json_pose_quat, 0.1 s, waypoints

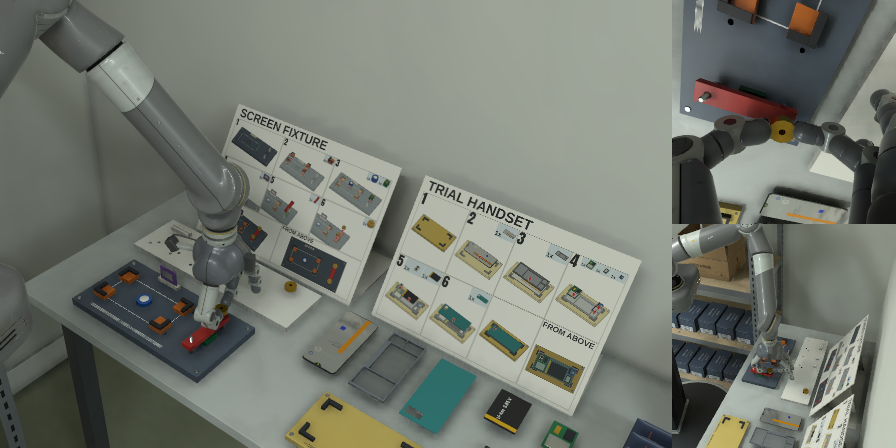R 503 -180 56, 0 0 -100, 100 2 0, 19, tips 0 -24 158, 30 95 176, 0 18 160, -30 95 176. Base. Camera -378 -623 964, 79 21 -58, 31 -95 8
{"arm": {"position": [0.503, -0.180, 0.056], "rotation": [0.002, 0.701, 0.713, 0.001], "gripper": 0.019, "thumb": [0.000, -0.024, 0.158], "index": [0.030, 0.095, 0.176], "middle": [0.000, 0.018, 0.160], "ring": [-0.030, 0.095, 0.176]}, "base": [0.000, 0.000, 0.000]}

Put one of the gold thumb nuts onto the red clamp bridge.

{"arm": {"position": [0.503, -0.180, 0.050], "rotation": [0.002, 0.703, 0.712, 0.001], "gripper": 0.005, "thumb": [0.000, -0.019, 0.156], "index": [0.030, 0.096, 0.176], "middle": [0.000, 0.011, 0.156]}}
